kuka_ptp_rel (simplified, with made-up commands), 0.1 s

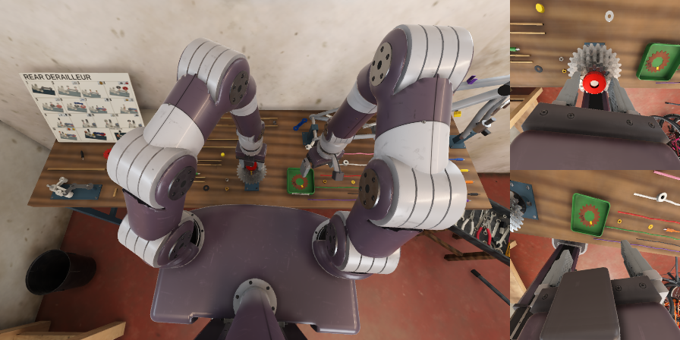R joints 1 17 36 118 0 10 -24, 334 -192 976, 0 0 -100, 39 -92 0, 93. L joints -28 29 35 102 0 13 -160, 353 34 936, 0 0 -100, -13 -99 0, 53. Torso joints 816. Base. Camera 2 2 1669, 41 2 -91, 5 -100 0

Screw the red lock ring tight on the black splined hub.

L: PTP_REL {A1 0.04, A2 0.06, A3 -0.03, A4 0.04, A5 0.02, A6 -0.07, A7 12.72}
